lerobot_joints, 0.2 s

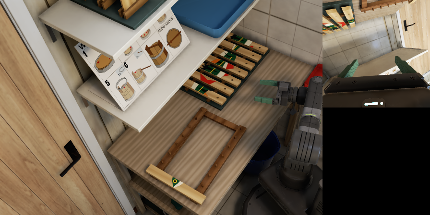R joints 53 -18 116 86 92 96, 335 22 274, 77 63 -7, -60 76 23, 110. Torso joints 297. Base. Camera -420 772 1604, 56 -21 -80, -52 -84 -14
{"j1.pos": 53.4, "j2.pos": -18.4, "j3.pos": 115.8, "j4.pos": 86.5, "j5.pos": 92.1, "j6.pos": 95.8, "grip.pos": 100, "t1.pos": 296.9, "forward.pos": 0.0, "left.pos": 0.0, "turn_left.pos": 0.0}

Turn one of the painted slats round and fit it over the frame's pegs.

{"j1.pos": 50.1, "j2.pos": -9.2, "j3.pos": 113.4, "j4.pos": 86.9, "j5.pos": 96.4, "j6.pos": 92.5, "grip.pos": 64, "t1.pos": 296.9, "forward.pos": 0.0, "left.pos": 0.0, "turn_left.pos": 0.0}
